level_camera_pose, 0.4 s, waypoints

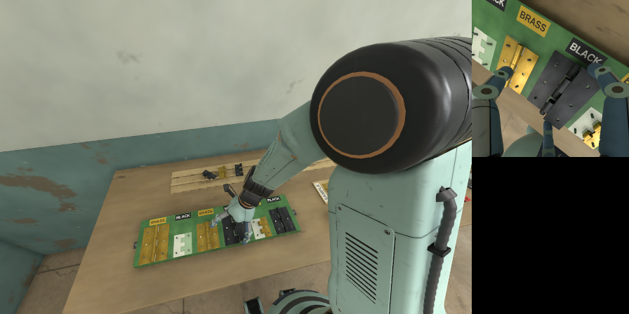R -13 625 262, -31 95 -7, 93 32 19, 133, tips 0 -74 149, 67 32 147, -68 33 147. Base. Head -12 46. Camera 1538, 0 72 70, 100 0 0
R497656315469595493593532519133t500500500i500500500m500500500 B500500500 E500500

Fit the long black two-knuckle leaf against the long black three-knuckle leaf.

R497658316468595493593532519118i482496503m518496503
